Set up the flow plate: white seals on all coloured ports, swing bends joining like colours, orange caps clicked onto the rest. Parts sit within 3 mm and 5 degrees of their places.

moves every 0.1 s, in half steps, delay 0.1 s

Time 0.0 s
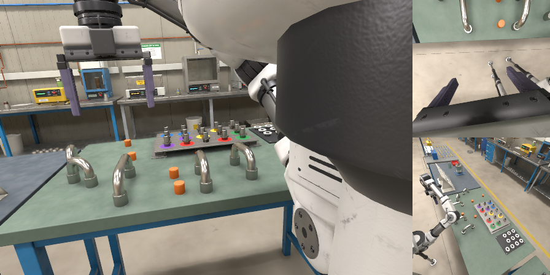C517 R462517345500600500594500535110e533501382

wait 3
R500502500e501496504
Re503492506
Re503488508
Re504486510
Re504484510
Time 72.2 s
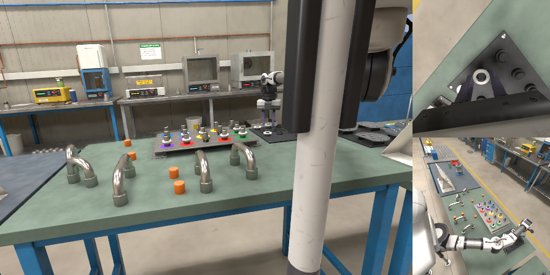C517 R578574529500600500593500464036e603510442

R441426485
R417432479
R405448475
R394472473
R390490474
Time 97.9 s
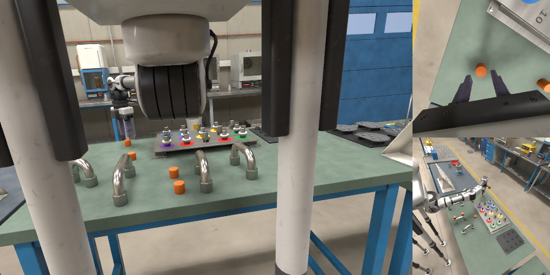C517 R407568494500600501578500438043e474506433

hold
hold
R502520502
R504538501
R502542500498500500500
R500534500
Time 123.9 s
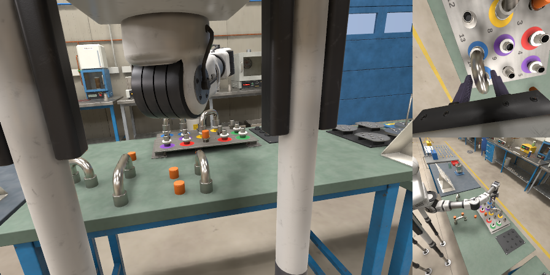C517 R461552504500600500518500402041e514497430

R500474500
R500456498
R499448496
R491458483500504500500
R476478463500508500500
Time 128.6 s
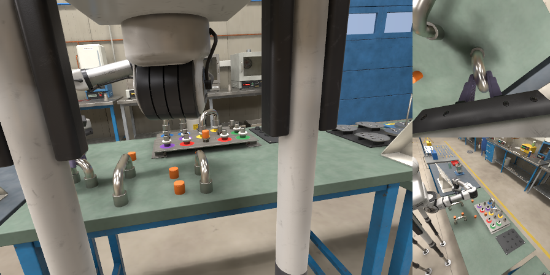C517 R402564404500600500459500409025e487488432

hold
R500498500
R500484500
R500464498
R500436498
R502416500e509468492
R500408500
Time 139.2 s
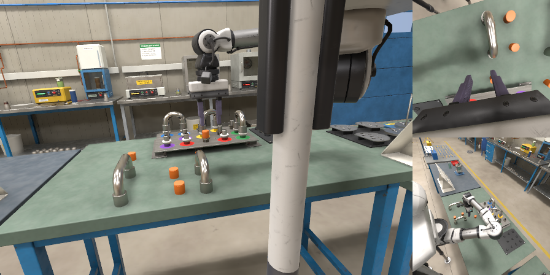C517 R503542414501600500402501482041e592478438

R459544413
R469548436498500502500
R483538460
R493518483
hold
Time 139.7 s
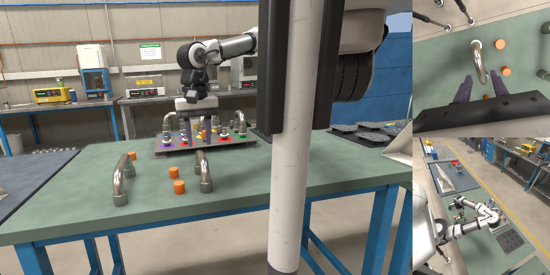C517 R496552397501600500402500482041e573478443

R500500500
hold
R502510502
R504528501
R506544501
R504548501
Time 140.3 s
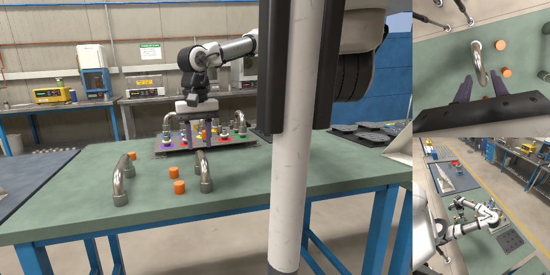C517 R496555397500600499402500482041e572479443

R500540502
R500530500
R500520500
R500512500
hold
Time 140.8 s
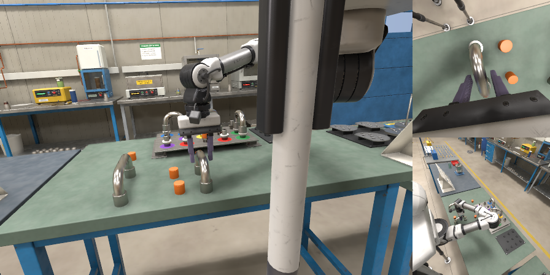C517 R496564397500600499402500482041e571483445

hold
R500500500502500500473
hold
hold
hold
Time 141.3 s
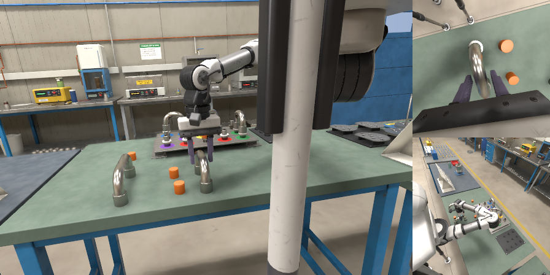C517 R496565397500600500402500482041e570483445

hold
hold
R499496504
R493482517498504500500
R487464535500510500500
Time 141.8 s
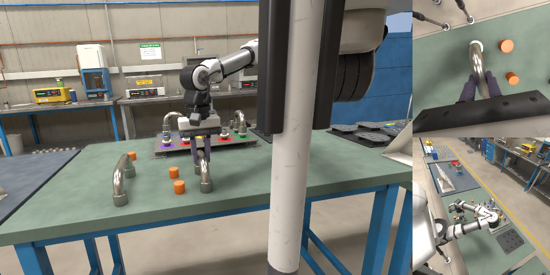C517 R496565397500600500402500482025e570483445

R481444554500518500500
R473428569500522500500e521480492
R471424580500524500500
R469428584500524500500
R468446588500526500500
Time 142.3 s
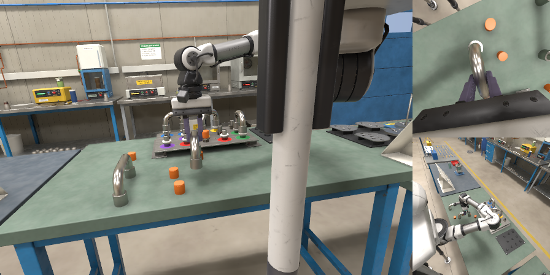C517 R491551412501600499400501497025e575479443

R463462595500528500500
R462482602502530500500
R460492604502530500500
R463496606502530500500
R461498606500530500500
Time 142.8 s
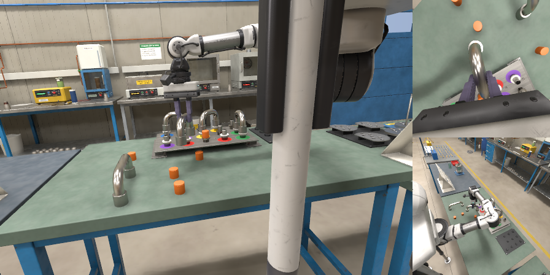C517 R481543436501600499402501522025e571477443

R461498606500532502500
R460498604502532502500
R462498602502530500500
R463500593502528500500
R473502571502522500500
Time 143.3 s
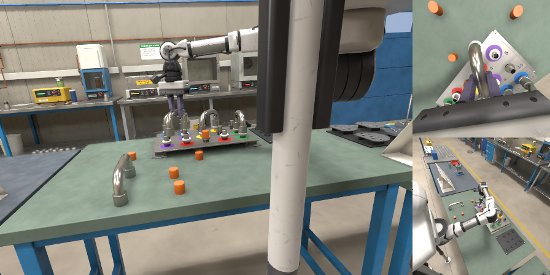C517 R471543463501600499412501547025e560480444

R483502545502514500500
R493500521
hold
hold
hold
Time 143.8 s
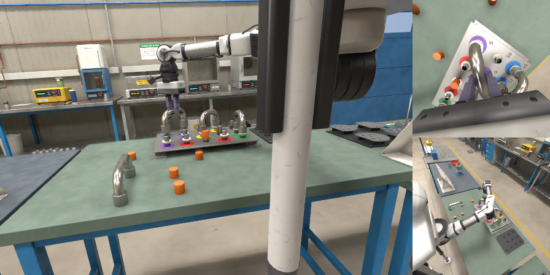C517 R467543474501600499418501557025e552482444

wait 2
R500506500500500502500
R500514500
R500520500
R498520500
R500522498
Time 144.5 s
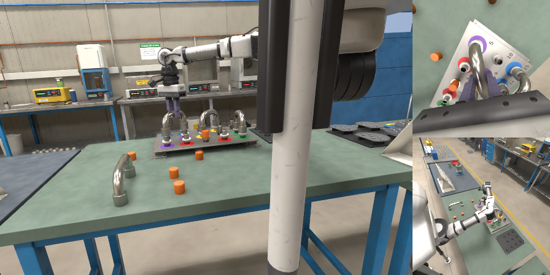C517 R467547474500600500418500557025e553484445

R500522498
R500520500500500502500
R500516500
R500508500
hold
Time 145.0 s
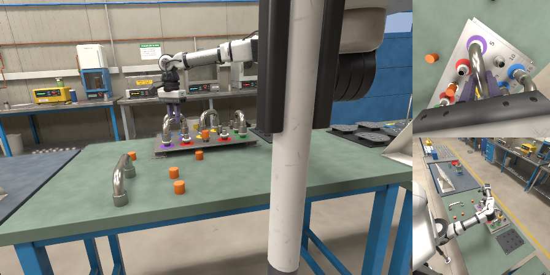C517 R467552474500600500418500557025e553486445

hold
R500506500500500500516
hold
hold
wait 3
R500492500
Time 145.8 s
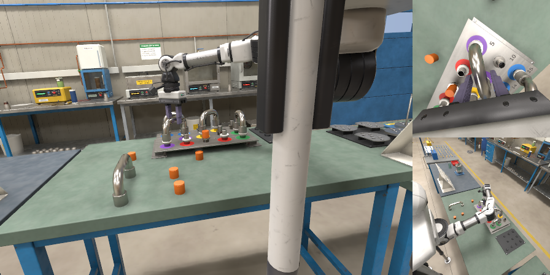C517 R467553474500600500418500557041e553487445

R500476500
R500460500
R500448498
R496454488500498500500e499486496
R491474469500492500500
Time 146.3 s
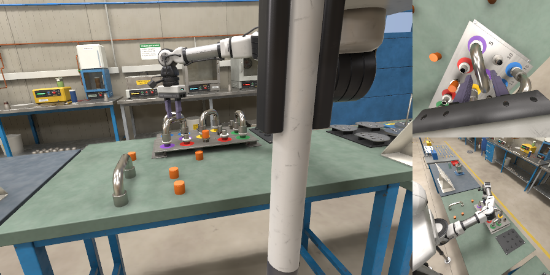C517 R467546474499600500418500557041e553483445

R481494444500484500500
R472500419500478498500
R466498402500474500500
R465498396500472500500
R467500398500470500500
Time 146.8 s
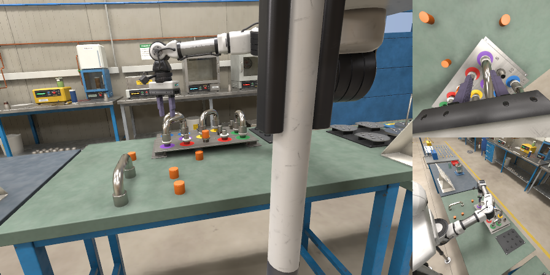C517 R462542458500600500410500544041e552481444

R467502396498470500500
R465500396498472500500
R465500396500472500500
R465500396500472500500
R465500396500472500500
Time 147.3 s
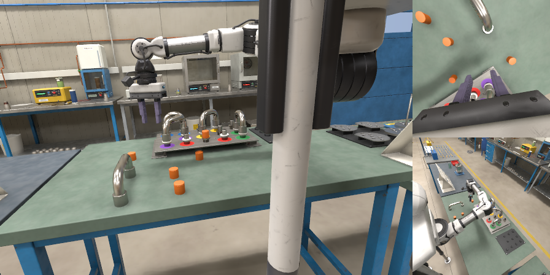C517 R453542432500600500402500520041e544479442

R465500396500472500500
R465502396500470500500
R467514400498472500500
R469534408498474500500
R475548423500478500500
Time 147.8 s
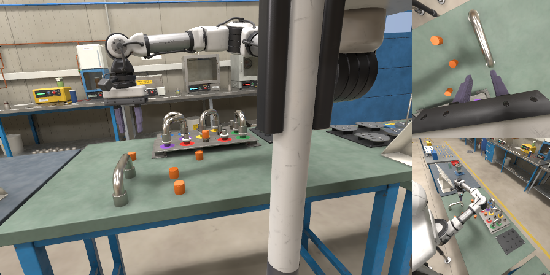C517 R444543405500600500400500494041e530479437

R480546442500484500500
R488532463500490500500
R495516485
hold
hold
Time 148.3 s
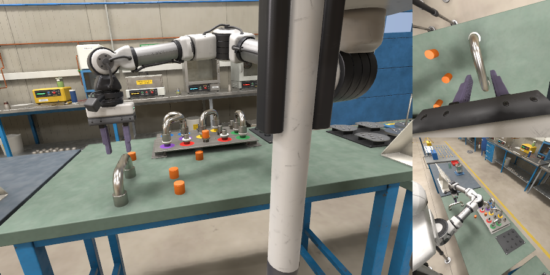C517 R440552392500600500402500482041e520483434

R500520502
R500538502498502498500e497528507
R500548502
R500546502
R500536500
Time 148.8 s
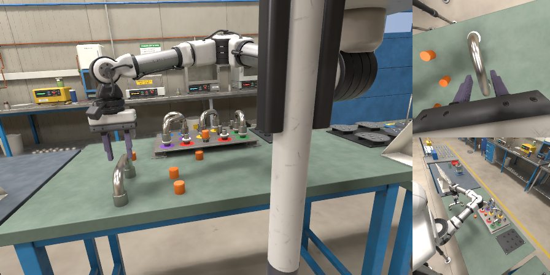C517 R440558393501600499402501483041e520487435

R500526500
R500514500
R500508500
hold
hold
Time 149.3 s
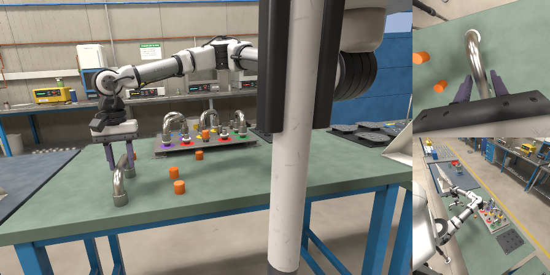C517 R440565393501600499402501483041e519490435

R500500500500500500473
hold
hold
hold
hold
hold
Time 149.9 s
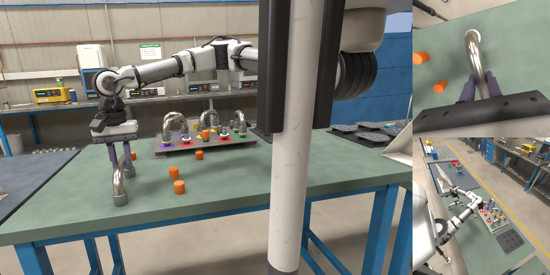C517 R441565393501600499402500483025e519490435

R500498502500498500500
R508484511500494500500
R516464522500488500500
R529436538500478502500
R539418550500470502500
R544410560500466500500
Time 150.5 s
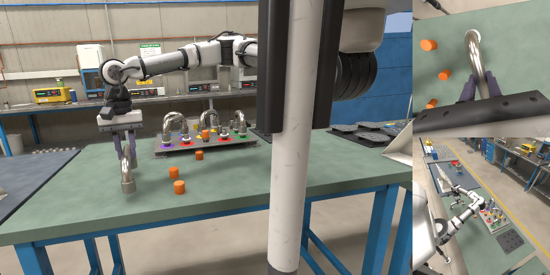C517 R445556398500600499404500471025e524487437

R546412559500466500500
R546416559500466500500
R546420559500466500500
R547438561500464500500
R549458565502462500500
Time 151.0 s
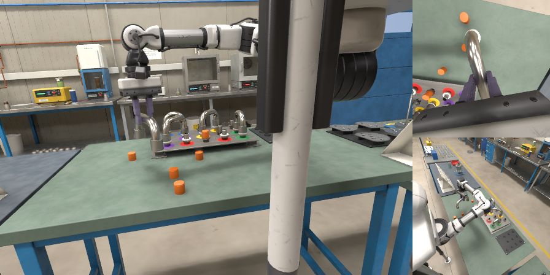C517 R456535414500600499418499443025e541479441

R552480566502462500500
R549492565500462500500
R549498565500462500500
R549498565500462500500
R551498564500464500500
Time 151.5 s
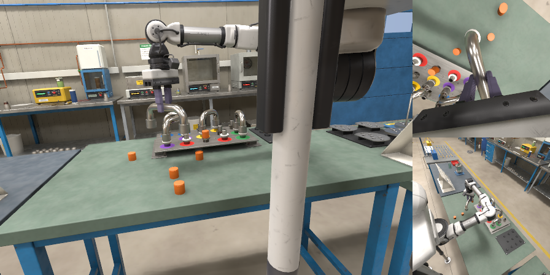C517 R469532431500600499442499419025e557480444

R551498564500464500500
R549498565500462500500
R549496565500462500500
R549496565500462500500
R549498565502462500500
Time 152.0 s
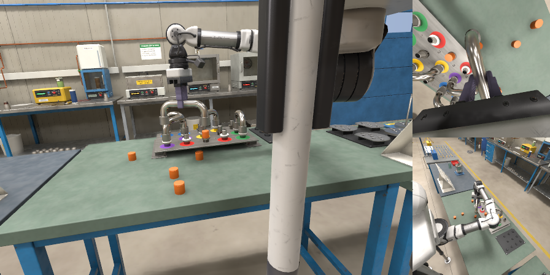C517 R482532447500600499472499404025e571485445

R551500564502462500500e538524500
R549504565500464500500e538522498
R549526563500464500500e536526498
R546546559500466500500e532530499
R536552547500472500500e526534500
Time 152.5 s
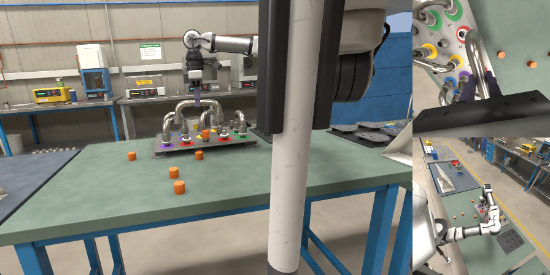C517 R494536464500600500506500400025e581490445

R523542531500482500500
R511522514500490500500
hold
hold
hold
hold
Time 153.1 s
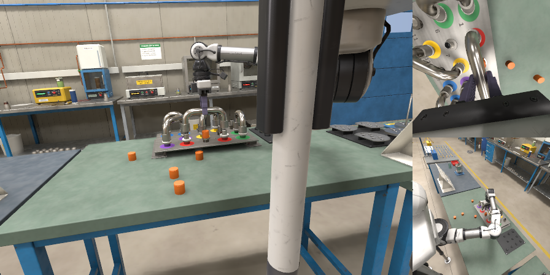C517 R498544470500600499518499402025e585496445

R499504496502502500500
R499512496
R499518496502502498500
R500518500
R500520500
R500522498
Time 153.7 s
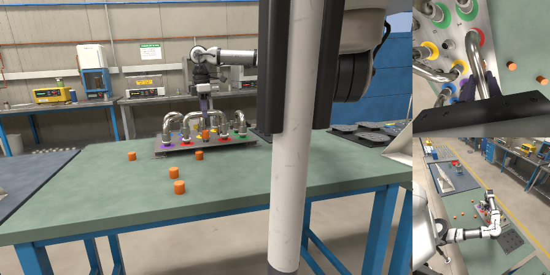C517 R498547469501600500516500401025e585497445

R500520500
R500516500
R500508500
hold
hold
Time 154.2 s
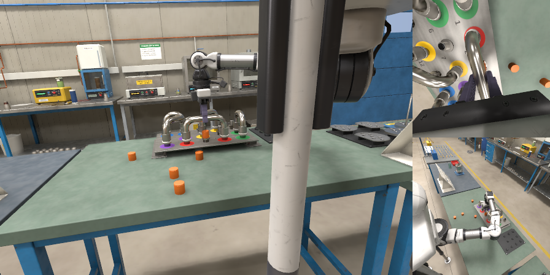C517 R498551469501600500516500401025e585499445

R500508498500500500516
hold
hold
hold
R500506500
hold
